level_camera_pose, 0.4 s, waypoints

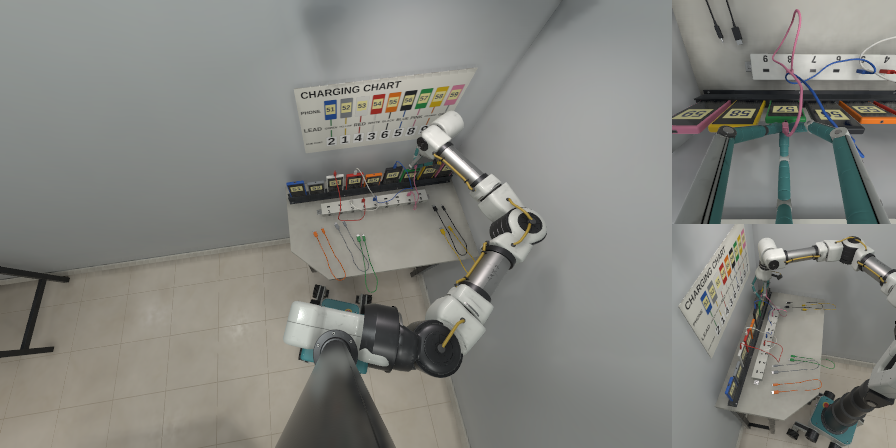R 335 913 622, -3 98 19, -93 -10 35, 3, tips 0 -8 199, 9 7 199, -2 2 198. Base. Camera 1080, 0 93 36, 100 1 0
R584728406497598519407490535003t500500500i500500500m500500500 B500500500

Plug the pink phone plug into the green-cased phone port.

R584729407495600505407493537000t500503499i495495498
